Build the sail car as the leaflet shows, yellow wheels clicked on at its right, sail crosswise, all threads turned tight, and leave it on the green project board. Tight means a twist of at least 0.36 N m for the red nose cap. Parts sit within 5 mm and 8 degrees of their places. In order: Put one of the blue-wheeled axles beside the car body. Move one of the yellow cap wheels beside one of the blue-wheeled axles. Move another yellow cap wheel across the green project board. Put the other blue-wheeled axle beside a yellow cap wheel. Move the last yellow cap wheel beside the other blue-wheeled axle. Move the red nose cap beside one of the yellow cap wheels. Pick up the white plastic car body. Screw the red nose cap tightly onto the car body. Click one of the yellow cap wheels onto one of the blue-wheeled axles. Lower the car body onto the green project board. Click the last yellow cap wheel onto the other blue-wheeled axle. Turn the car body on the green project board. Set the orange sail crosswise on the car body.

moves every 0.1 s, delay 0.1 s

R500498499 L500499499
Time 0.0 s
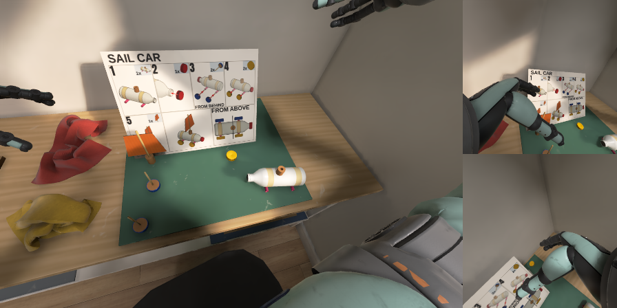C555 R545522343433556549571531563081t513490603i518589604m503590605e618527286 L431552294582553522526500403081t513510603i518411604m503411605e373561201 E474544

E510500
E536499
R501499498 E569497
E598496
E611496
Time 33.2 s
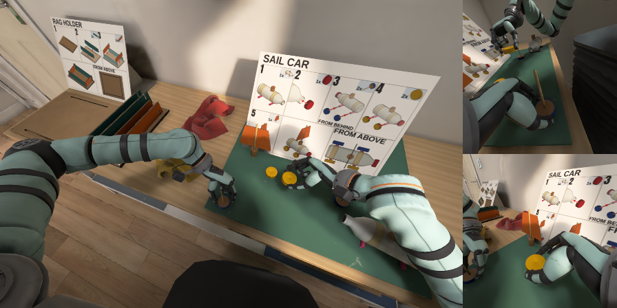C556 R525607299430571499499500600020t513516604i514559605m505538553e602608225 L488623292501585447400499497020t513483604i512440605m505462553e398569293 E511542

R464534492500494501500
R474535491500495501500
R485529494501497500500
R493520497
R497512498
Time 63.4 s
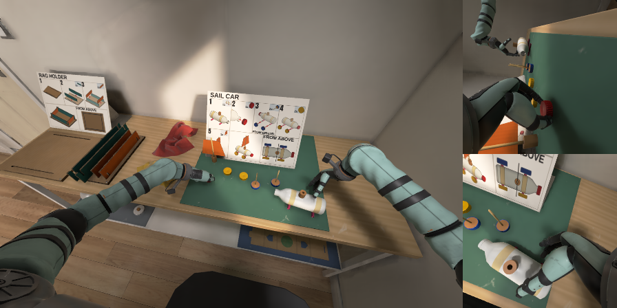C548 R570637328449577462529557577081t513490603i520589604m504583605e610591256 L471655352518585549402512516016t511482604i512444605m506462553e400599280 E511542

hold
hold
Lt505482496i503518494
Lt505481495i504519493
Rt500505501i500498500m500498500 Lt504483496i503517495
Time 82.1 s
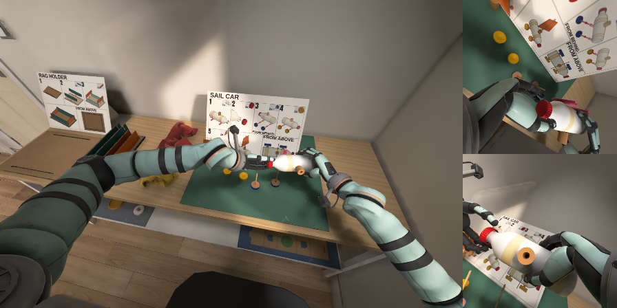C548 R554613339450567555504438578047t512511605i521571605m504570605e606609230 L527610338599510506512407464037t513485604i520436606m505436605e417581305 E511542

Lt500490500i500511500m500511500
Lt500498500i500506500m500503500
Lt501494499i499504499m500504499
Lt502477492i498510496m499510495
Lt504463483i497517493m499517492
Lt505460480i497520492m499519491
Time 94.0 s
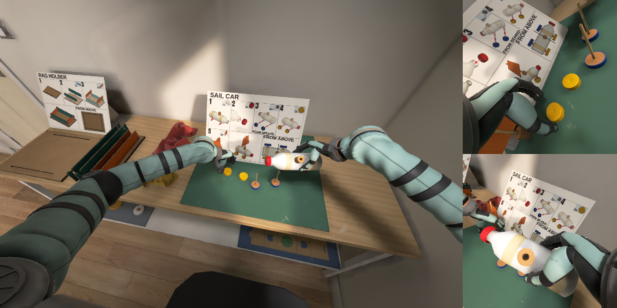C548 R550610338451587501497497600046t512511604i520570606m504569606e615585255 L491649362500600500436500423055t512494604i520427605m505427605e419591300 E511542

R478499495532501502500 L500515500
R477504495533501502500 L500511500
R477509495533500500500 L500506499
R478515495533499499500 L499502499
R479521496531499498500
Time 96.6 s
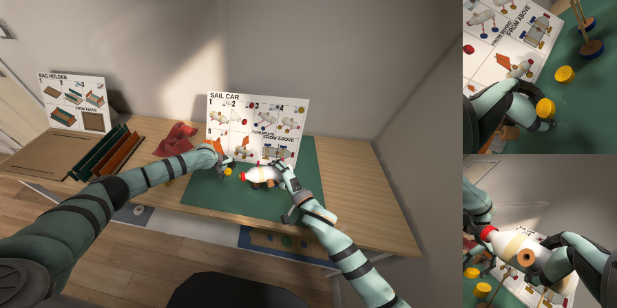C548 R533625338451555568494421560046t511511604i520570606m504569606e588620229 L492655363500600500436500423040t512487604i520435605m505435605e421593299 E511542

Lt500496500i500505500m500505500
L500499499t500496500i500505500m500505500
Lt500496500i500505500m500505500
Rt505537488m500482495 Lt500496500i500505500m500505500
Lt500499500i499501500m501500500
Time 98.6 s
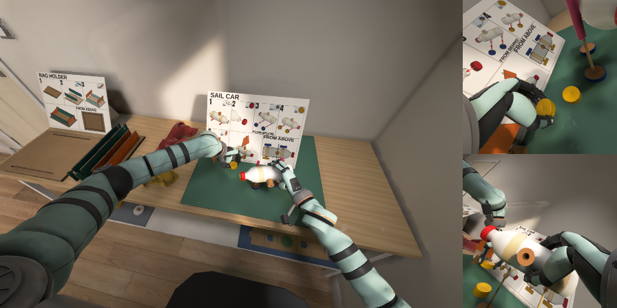C548 R533625338451555568494421560046t512511604i520570606m504569606e588620229 L504640365509599489426499433029t512483604i521442605m505441605e427586305 E511542

L526477506494507493500
L516485502497505496500
L506492500499502498500
hold
hold
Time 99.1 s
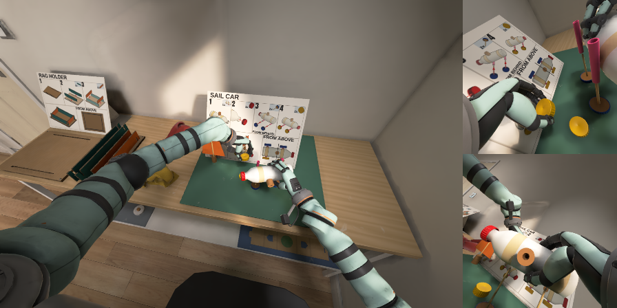C548 R533625338451555568494421560046t512511604i520570606m504569606e587620228 L510635367514598484422501437029t512483604i521442605m505441605e434583308 E511542

hold
hold
R501499499
R501500499
R501501499499500500500
R501502499
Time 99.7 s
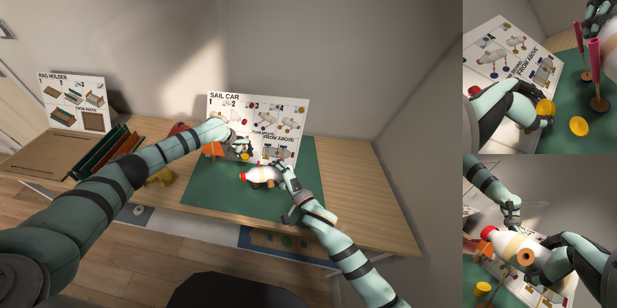C548 R533626338451555567494421561046t512511604i520570606m504569606e588620228 L510635367514598484422501437029t512483604i521442605m505441605e434583308 E511542

R501504499
R500508499
R500512499
R500515499500501500500
R500519499
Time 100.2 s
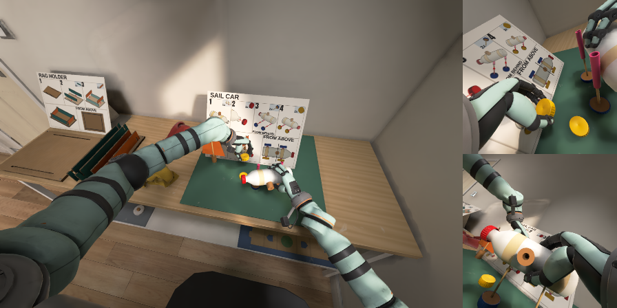C548 R533633338451556567495421561046t512511604i520570606m504569606e586621228 L510635367514598484422501437029t512483604i521442605m505441605e434583308 E511542

R500523499
R499524499
R500522499
R500517499
R500512499
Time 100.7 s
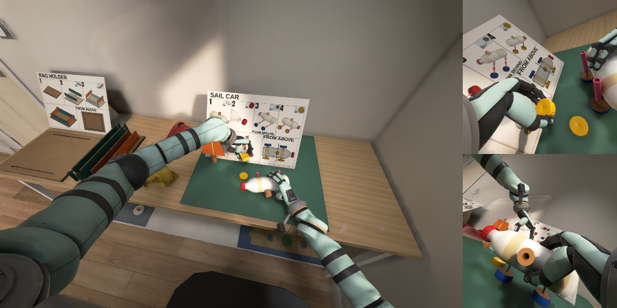C548 R533644338451556567495421561046t512511604i520570606m504569606e581622228 L510635367514598484422501437029t512483604i521442605m505441605e434583308 E511542

R500507499
R500503499499500499500
hold
hold
L505497496500495501500
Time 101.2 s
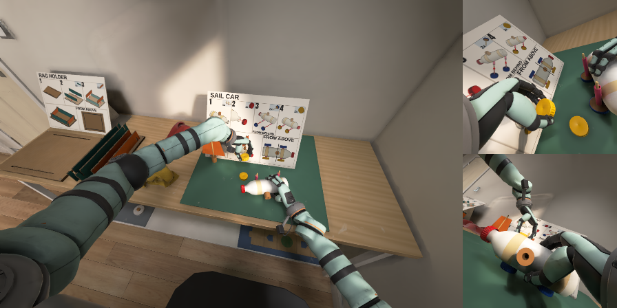C548 R533647338452556567494422562046t512511604i520570606m504569605e581623228 L510635367514598484423500436029t512483604i521442605m505441605e434583308 E511542

L509494493500489502500
L512492491501487503500
L513492490501486503500
L513492490501485502500
L514492490500484502500
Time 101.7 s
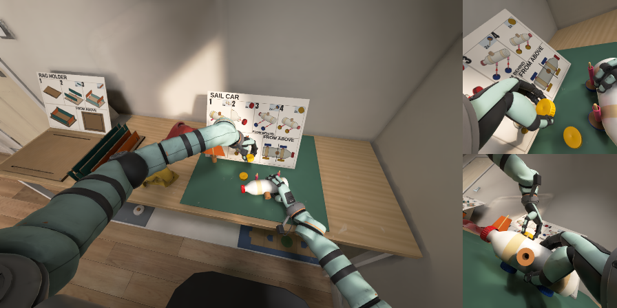C548 R533647338452556567494422562046t512511604i520570606m504569605e581623228 L517632362513599489443498418029t512483604i521442605m505441605e435582309 E511542

L515492490500484503500
L515491489501483503500
L515491489501483503500
L516491489501482503500e522497502
L522488486501476504500
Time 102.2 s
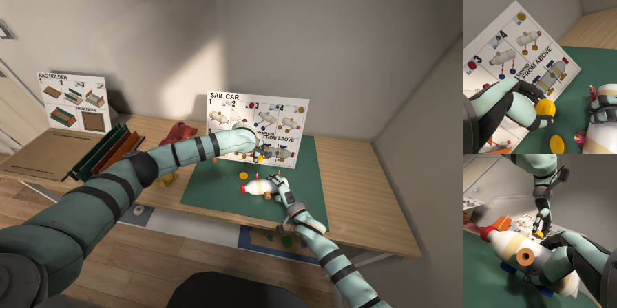C548 R533647338452557567494422562046t512511604i520570606m504569605e581622228 L526628357510599493473496404029t512483604i521442605m505441605e444581310 E511542

L528485482502469505500
L531484480502466506500
L530485480501467506500
L525490483501472505500
L519496487501479504500
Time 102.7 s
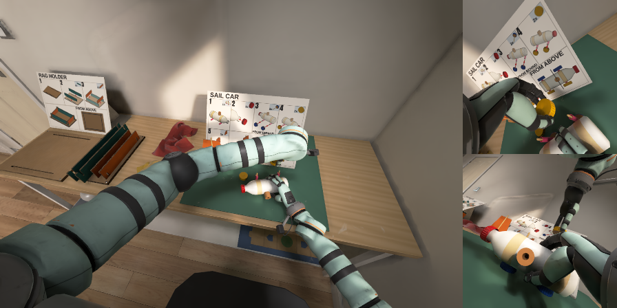C548 R533647338452556567494422562046t512511604i520570606m504569605e580623228 L540622349503600499530499405029t512483604i521442605m505441605e472579304 E511542

L510501491501487503500e529490488
L503504495501494502500e514492495
L500502498
hold
hold
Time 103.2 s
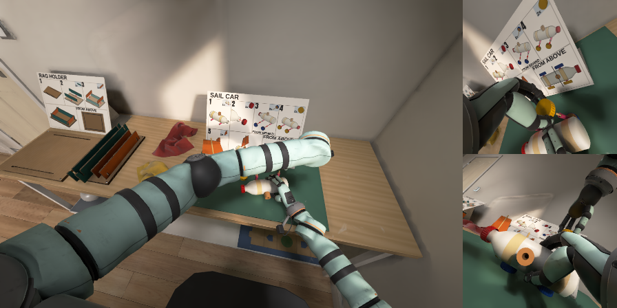C548 R533647338452556567494422562046t512511604i520570606m504569605e581623228 L543623347500600500538500407029t512483604i521442605m505441605e480576301 E511542

hold
hold
L498498499
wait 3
L498501499
L498504499e501497501
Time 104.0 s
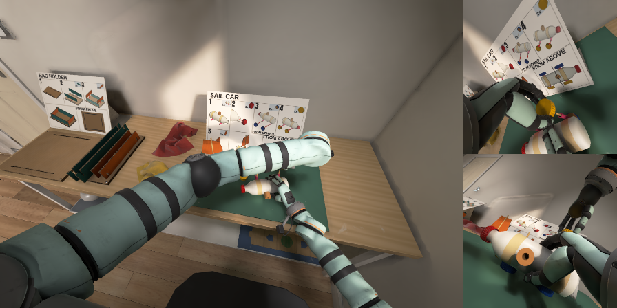C548 R533647338452556567494422562046t512511604i520570606m504569605e581623228 L543624347500600500538500407029t512483604i521442605m505441605e480577301 E511542

L498508500501500501500e503494501
Rt503537488 L498511500501500502500e505494499
L499511499e506497498
L499510499501500501500e505498498
L498509500e504499499
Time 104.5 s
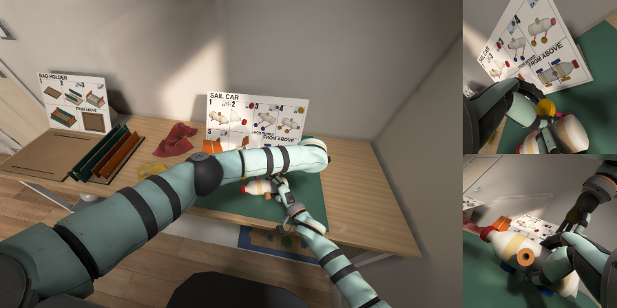C548 R533647338452556567494422562046t512511604i520570606m504569605e581622229 L542631348497600502538503408029t512483604i521442605m505441605e482575301 E511542

L498507500t504464486m500516494e503499499
L499506499e503498499
L499505498e504498498
L499506499e503499498
L499506499e503499498
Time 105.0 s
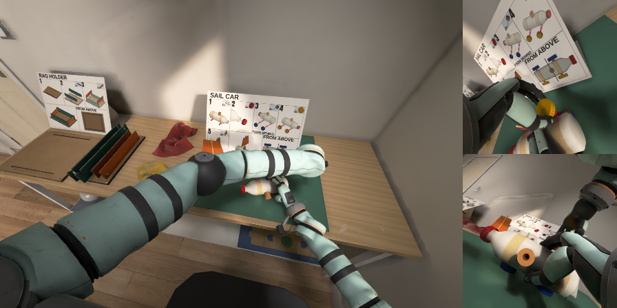C548 R533647338452556567494422562046t512511604i520570606m504569605e581622229 L542635348497600502538503408029t512483604i521442605m505441605e483574300 E511542

L498506499e503499498
L498508499e504500497
L499508499e503501498
L498508499499500500500e502501499
L498508499e502500499
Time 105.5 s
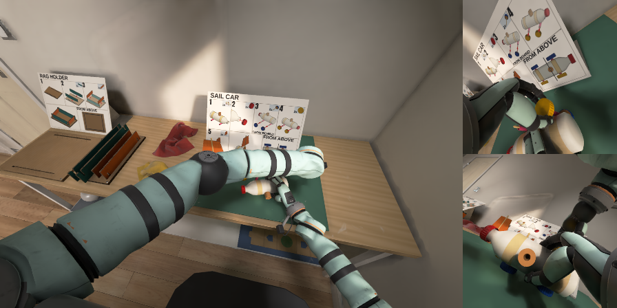C548 R533647338452556567494422562046t511511604i520570606m504570605e581623230 L543635348497600502538503408029t512483604i521442605m505441605e485572301 E511542

Le502500498
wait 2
L498506499t503472491i498514496m500513495
Lt501490498i499505499m500505499
L498504499t500501500i500499500m500499500
L498502498t500501500i500498500
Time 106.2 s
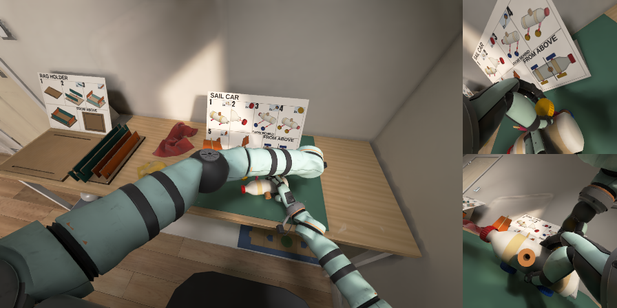C548 R533647338452556567494422562046t511511604i520570606m504570605e581623229 L542636348497600502538503407031t511485604i521441605m505441605e485571301 E511542

L499500498t500501500i500498500m500498500
L499496499t500501500i500498500m500498500
L499492498t500505500i500495500m500494500
L498487498t501510499i499489500m500489500e497491505
L495479500500501500500t501509500i499489500m500489500e491486511
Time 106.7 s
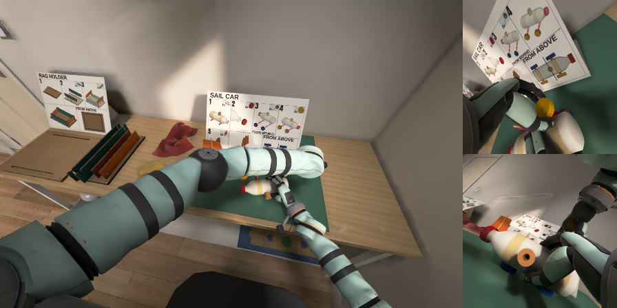C548 R533647338452556567494422562046t511511604i520570606m504570605e581623228 L542634347497600502538503407043t511490604i521435605m505434605e483569302 E511542

L490471502500504500500t501505500i499493500m501493500e482483517
L479468504499509500500
L468469507499515499500
L460482509499518499500t500499500
Rt505537488m500481494 L457498509498519499500
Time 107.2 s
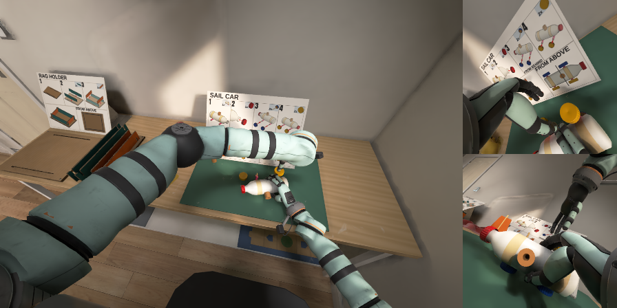C548 R533647338452556567494422562046t511511604i520570606m504570605e581623228 L532620350499600502521502402055t512495604i520428605m506427605e462561314 E511542

L461519509498518500500
L466536508499516500500
L470544507499515499500
L474543505499513499500e474519495
L480533504500509499500e483513496
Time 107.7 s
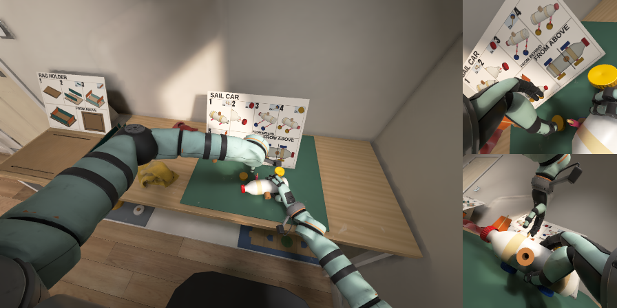C548 R533647338452557567494422562046t512511604i520570606m505569605e581622228 L514636354500600500490500400054t512494604i520428605m506427605e440570314 E511542

L486521502500506500500
L492510500500503500500
hold
L500499499
hold
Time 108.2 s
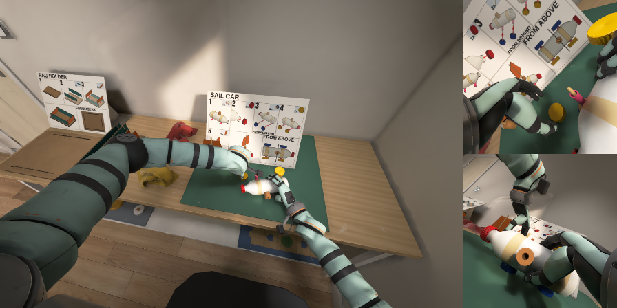C548 R533647338452557567494422562046t512511604i520570606m505569605e581623228 L509644355500600500483500402054t512494604i520428605m506427605e437572313 E511542

hold
hold
L501498500
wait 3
L500502499
L499507499
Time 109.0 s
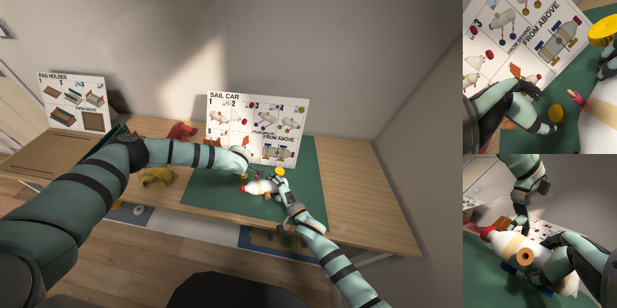C548 R533647338452557567494422562046t512511604i520570606m505569605e581623228 L509645356500600500483500402054t512494604i520428605m506427605e438572313 E511542

L499512499
L499516499
L499516499501501500500
L499513499
L500508499500500500500
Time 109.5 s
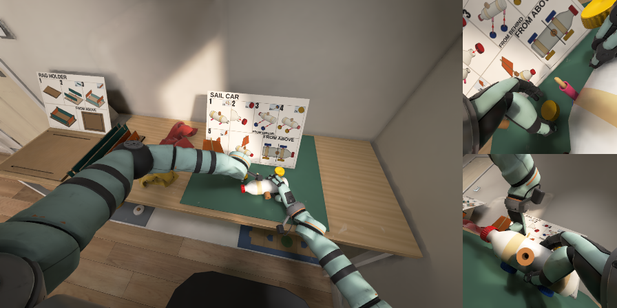C548 R533647338452557567494422562046t512511604i520570606m505569605e581623228 L509653356500600500482500402054t512494604i520428605m506427605e439578311 E511542

L500504499
L500501499
hold
hold
Lt500496500i500503500m500503500
Lt500494500i500505500m500505500
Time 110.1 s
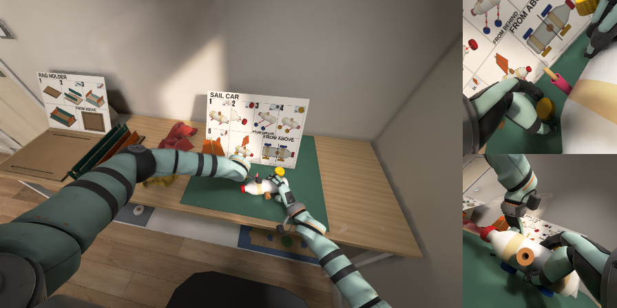C548 R533647338452557567494422562046t512511604i520570606m505569605e581623228 L509655356500600500482500402051t512493604i520429605m506428605e440578311 E511542

Li500505500
Lt500495500i500505500m500505500
Lt500496500i500505500m500505500
Lt500496500i500505500m500505500
Lt500496500i500505500m500505500
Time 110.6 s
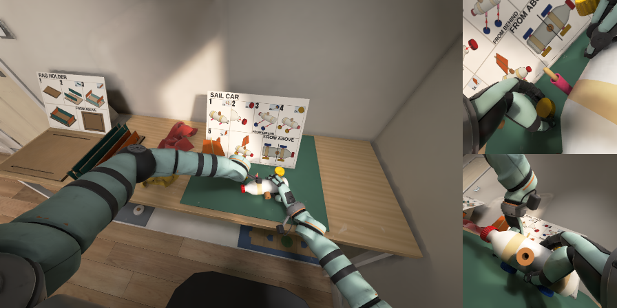C548 R533647338452557567494422562046t512511604i520570606m505569605e581623228 L509655356500600500482500402037t513486604i520437605m506436605e440578311 E511542

Lt500496500i500505500m500504500
Lt500496500i500505500m500505500
Lt500501500i500499500m500505500
Lt501494499i499503499m500502499
Lt502479495i499509498m499507497
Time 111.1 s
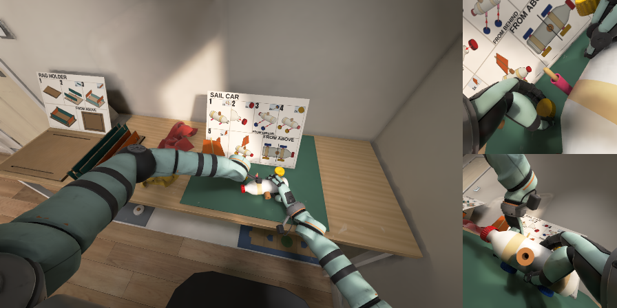C548 R533647338452557567494422562046t512511604i520570606m505569605e581623228 L509655356500600500482500402033t513485604i520439605m506440605e440578311 E511542

Lt502472492i499513497m499510496
Lt502475493
Lt502475493i498514497m500512497
hold
Lm500512496
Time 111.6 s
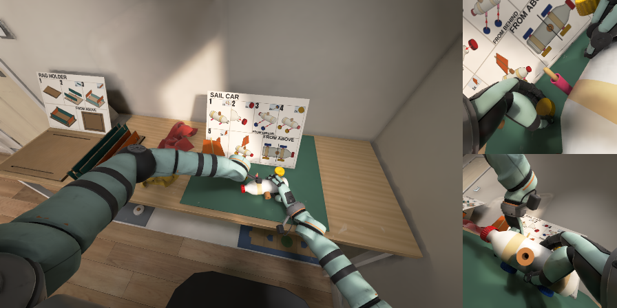C548 R533647338452557567494422562046t512511604i520570606m505569605e581623228 L509655356500600500482500402030t512483604i520440605m505440605e440578311 E511542

Lt503474492i498514496
hold
L499498499
L499495499
L500489498
L503479496e500488505
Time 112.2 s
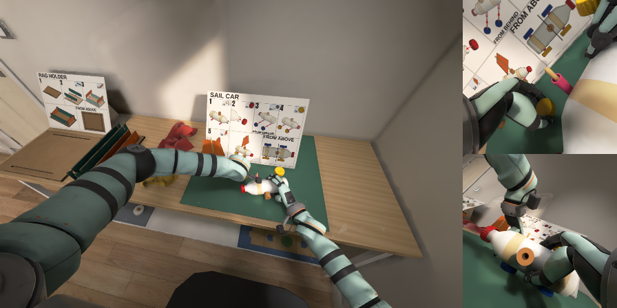C548 R533647338452557567494422562046t512511604i520570606m505569605e581623228 L509653355500600500482500402030t512483604i520440605m505440605e439577311 E511542

L507470493t503472491i498514496m500512496
L512462488500499500500i498515496
L516455484500498500500t503468488i498517495m500514494
L518453482500498501500t504465486i498518494m499516493e509477507
L518455482500498501500e513476506
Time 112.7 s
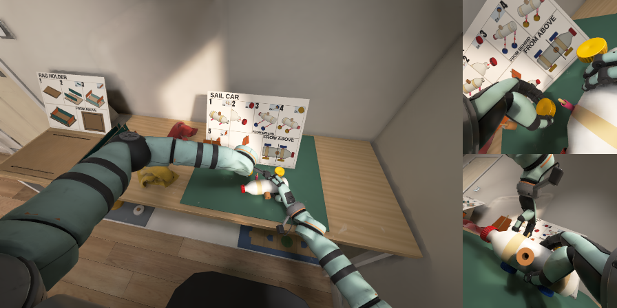C548 R533647338452556567494422562046t512511604i520570606m505569605e581623228 L516632349500600501484501401029t512482604i520441605m505440605e441567315 E511542

L515466484500498500500e512482504
L511478488m500516494
L506490493
L503498497
hold
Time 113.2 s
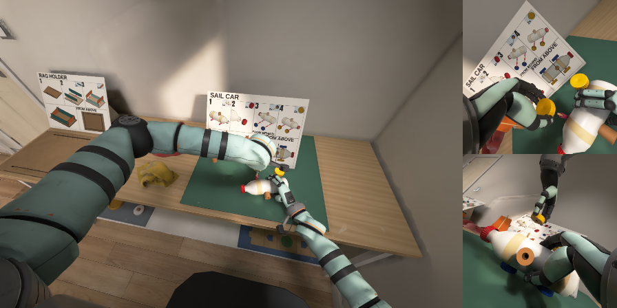C548 R533647338452556567494422562046t512511604i520570606m505569605e581623228 L521623344500600501486501401029t512482604i521441605m505441605e445562316 E511542

L499500499
hold
hold
L499501499
L499504499501499500500
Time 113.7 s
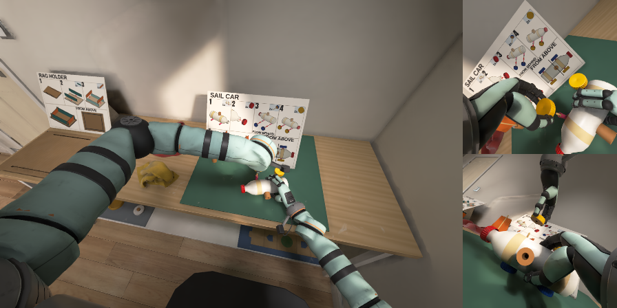C548 R533647338452557567494422562046t512511604i520570606m505569605e581623228 L521624344500600501486501401029t512482604i521441605m505441605e445562316 E511542

L499508500
L499511500501500499500
L499511499
L499511499501500499500
L499509499
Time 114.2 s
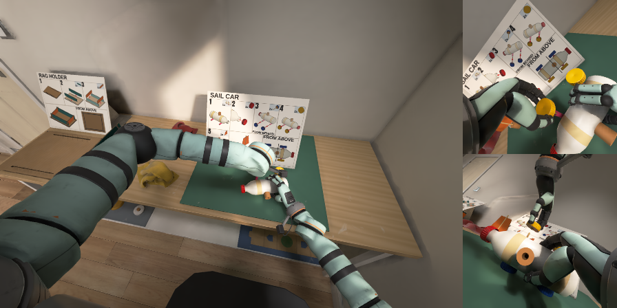C548 R533647338452557567494422562046t512511604i520570606m505569605e581623228 L521631345501600502487503401029t512482604i521441605m505441605e445567315 E511542

L499507499
L499507499
L500507499
L500506499
L499505500
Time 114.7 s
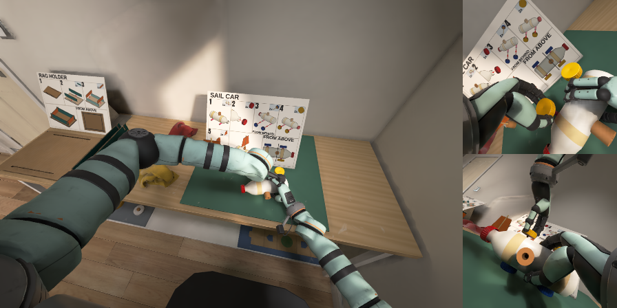C548 R533647338452557567494422562046t512511604i520570606m505569605e581623229 L521634345502600503487503401029t512482604i521441605m505441605e445569314 E511542

L499506499
L499508499
L499508499
L499508500
L499508500
hold
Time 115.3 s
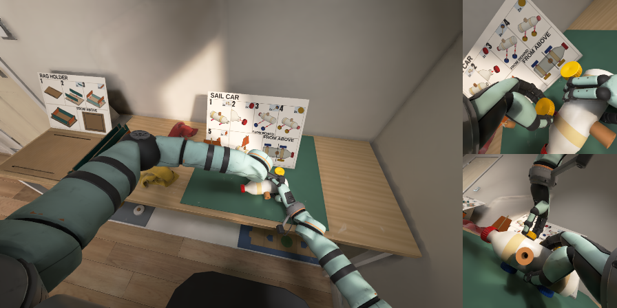C548 R533647338452556567494422562046t513511604i520570606m505569605e581623230 L521635346502600503487503401029t512482604i521441605m505441604e446570315 E511542

hold
L499507499t502481495i499509498m500508497
L499505499t500499500i500500501m500501500
L499504499t500501500i500499500m500499500
L499501499t500501500i500498500m500498501
L499497499t500501499i500498499m500498500
L499494498t500502500i500497500m500497500
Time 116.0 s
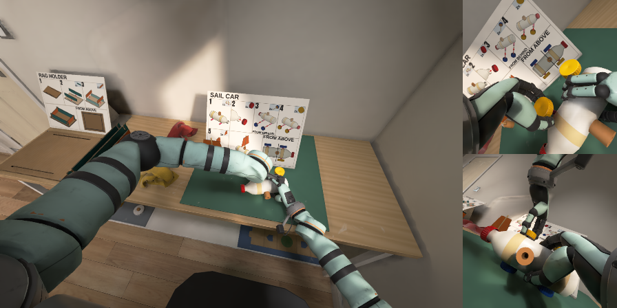C548 R533647338452556567494422562046t513511604i520570606m505569605e581623228 L521636345501600502487503401035t512485604i521438605m505438605e445570314 E511542

L500491498t501508500i499491500m500491500
L499486499t501508500i499491500m500491500
L496476502500500499500t501506500i499494500m501494500e494485504
L491468506500500498500t500502500e486479505
L481463512499501495500e473478504
